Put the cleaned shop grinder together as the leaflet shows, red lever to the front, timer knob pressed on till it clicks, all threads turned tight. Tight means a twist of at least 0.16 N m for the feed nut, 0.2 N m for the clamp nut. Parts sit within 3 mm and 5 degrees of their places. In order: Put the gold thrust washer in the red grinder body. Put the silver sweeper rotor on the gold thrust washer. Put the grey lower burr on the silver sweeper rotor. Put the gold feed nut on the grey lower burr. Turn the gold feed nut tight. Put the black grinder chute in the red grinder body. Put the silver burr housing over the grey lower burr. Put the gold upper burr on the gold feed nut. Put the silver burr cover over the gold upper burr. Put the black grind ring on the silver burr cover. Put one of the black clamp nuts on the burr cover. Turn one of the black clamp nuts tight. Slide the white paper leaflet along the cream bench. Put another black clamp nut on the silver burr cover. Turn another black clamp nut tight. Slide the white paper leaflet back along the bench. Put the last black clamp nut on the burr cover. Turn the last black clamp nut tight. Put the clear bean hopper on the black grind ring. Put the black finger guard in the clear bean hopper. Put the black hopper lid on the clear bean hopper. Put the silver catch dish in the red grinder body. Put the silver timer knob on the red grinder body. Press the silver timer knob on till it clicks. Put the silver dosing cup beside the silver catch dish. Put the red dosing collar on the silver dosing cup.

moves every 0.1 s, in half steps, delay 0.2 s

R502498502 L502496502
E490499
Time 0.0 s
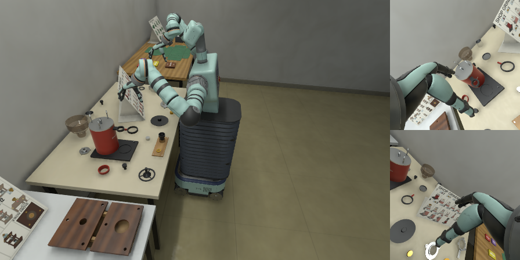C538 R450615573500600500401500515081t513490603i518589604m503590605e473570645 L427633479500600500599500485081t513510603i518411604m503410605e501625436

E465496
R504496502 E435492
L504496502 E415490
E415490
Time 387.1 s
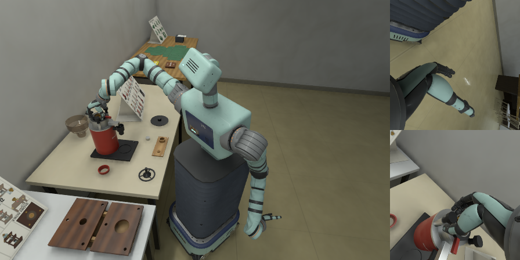C538 R382658472500600500400500508037t512515605i518564605m504564605e433608540 L622761398598493521507419442081t513510603i518411604m503410605e592697424

R503496503499402502500
R503496503500402500500
R502498501498402499500
R501498498497402501500
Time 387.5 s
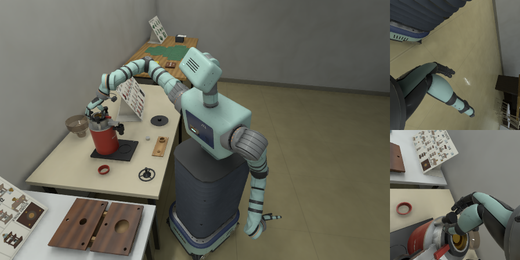C538 R382658473500600501420501441036t512515605i518564605m504564605e439615549 L623761398598493521507418443081t513510603i518411604m503410605e592696424

R503496499497402501500
R503494499497424501500
R501494498497464501500
R503494499500490500500
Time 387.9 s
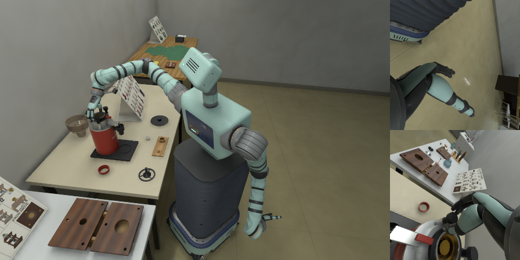C538 R382658472500600500476500403036t512515605i518564605m504564605e437615547 L622761398598493521507418442081t513510603i518411604m503410605e592696424

hold
hold
hold
Rt500504500i500498500m500498500
Rt500509500i500492500m500492500
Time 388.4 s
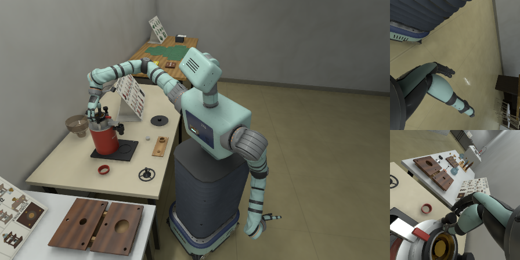C538 R382658472500600500480500402036t512515605i518564605m504564605e436615546 L623761398598493521507418442081t513510603i518411604m503410605e592696424

Rt500513500i500489500m500489500
Ri500489500m500489500
Rt501508498i500497499m500500499
Rt503522491i499490496m500497497
Rt505535482i499481491m500492495
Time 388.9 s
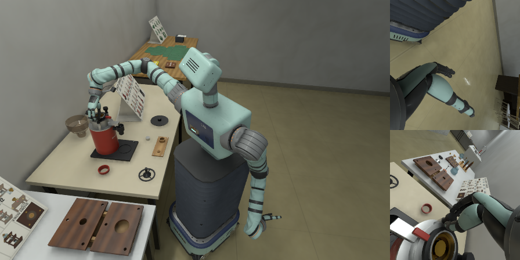C538 R382658472500600500480500402021t512522606i518555606m504555606e436615546 L623761398598493521507418442081t513510603i518411604m503410605e592696424

Rt505535481i499480491m500490495
Rt504536481i499477490m501487495
Rt504535482
R502494496500508500500
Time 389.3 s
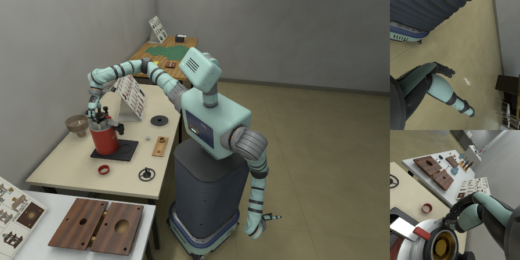C538 R382658473500600500480500402018t513525604i518555605m503556604e436615547 L623761398598493521507418443081t513510603i518411604m503410605e592696424

R501496498500542500500
R500496500500580500500
R500496500500596500500
R498496499500598500500t506533484i502479492m500488496
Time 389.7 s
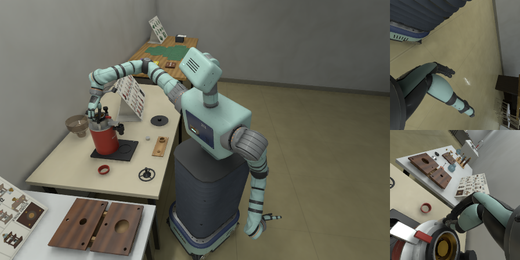C538 R382658472500600500459500409018t511525604i514555604m504556604e439616549 L623761398598493521507418442081t513510603i518411604m503410605e592696424

R497496501500600500500t508536482i502477491m500486495
R498496504500600500500
R498496506500600500500t513535482i501479491
R499496508502594501500m501485494
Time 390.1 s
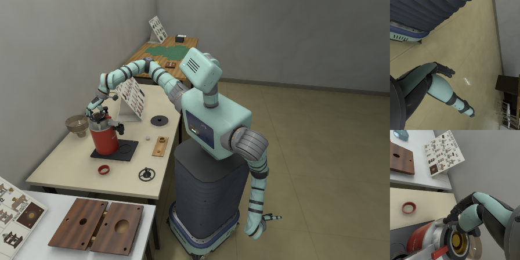C538 R382658471501600500408501462017t505525603i516553604m503557605e437612546 L623761398598493521507419442081t513510603i518411604m503410605e592696424

R501496509501558503500t518536482
R502496510502522501500
Rt521536481i500482492
hold
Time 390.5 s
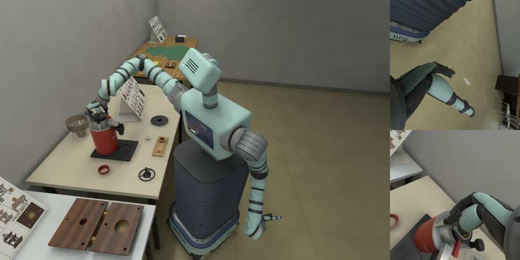C538 R381658471499600499401499514016t500526603i516551604m505557605e432607539 L622761398598493521507419442081t513510603i518411604m503410605e592696424

Rt517528489i500487494m499488495
Rt507510498i501495498m499496498
Rt500499500i501500500m500501500
Ri499501500m500501500
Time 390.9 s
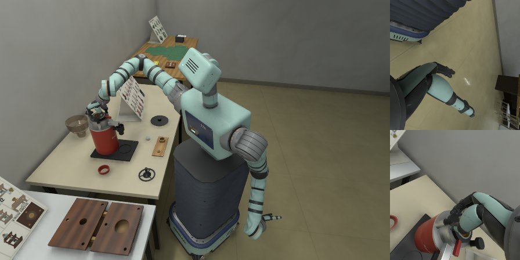C538 R381658471499600500401499514017t501525603i517552604m505557605e432607539 L622761398598493521507419442081t513510603i518411604m503410605e592696424

Rt500498500i499501500m501501500
R504496506t500498500i499501500m500502500
Rt501493500i499504500m500506500
Rt506491501i500509500m499508500
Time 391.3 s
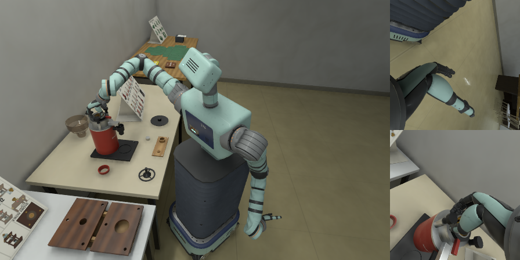C538 R381658472499600500401499515021t501523603i517556605m505559605e432607539 L623761398598493521507418442081t513510603i518411604m503410605e592696424

Rt509493501i500510500m499505500
Rt509496501i501507500m499501500
Rt506499501i501500500m499498500
hold
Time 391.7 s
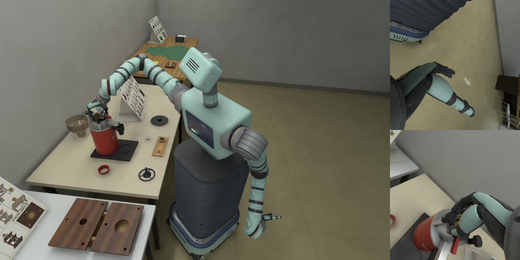C538 R382658472500600500401500515037t507515604i517565605m505566605e432606539 L623761398598493521507418442081t513510603i518411604m503410605e592696424

R503496499500494500500t502500500
R504496500500462500500
R504496502500430500500
R503496503500416500500
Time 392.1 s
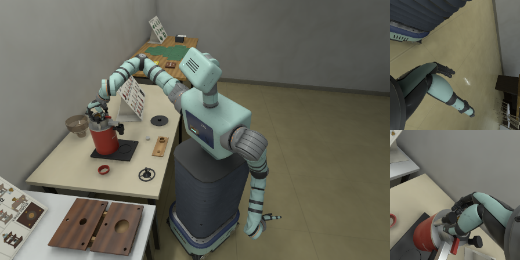C538 R382658472500600500400500509037t512515604i518564605m504564605e433608541 L622761398598493521507419442081t513510603i518411604m503410605e592696424

R504498502497412501500
R502496501497412501500
R502496501499412502500
R502496501500412500500
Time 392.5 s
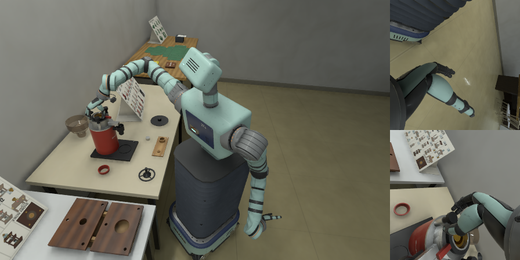C538 R382658472500600500415500448036t512515604i518564605m504564605e439616549 L623761398598493521507418442081t513510603i518411604m503410605e592696424

R502494501498418499500
R501494498497450501500
Re498492495
R504496500500498500500
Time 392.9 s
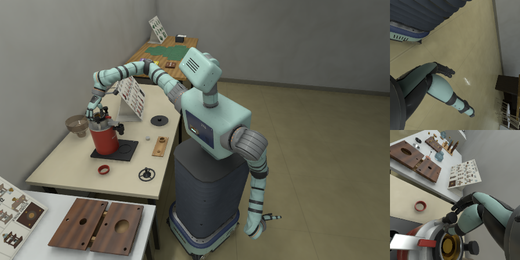C538 R382658472500600500460500408036t512515604i518564605m504564605e438617548 L622761398598493521507418442081t513510603i518411604m503410605e592696424

hold
Rt500502500i500498500m500498500
Rt500508500i500492500m500492500
Rt500511500i500489500m500489500
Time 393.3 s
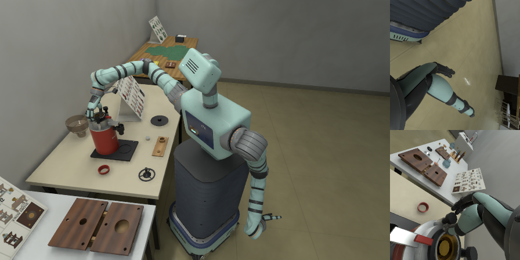C538 R382658472500600500463500407036t512515604i518564605m504563605e438617548 L623761398598493521507419442081t513510603i518411604m503410605e592697424

Rt500511500i500489500m500489500
Rt501503500i500498500m500499500
Rt502516495i499491497m500496498
Rt504530486i499483492m500491495
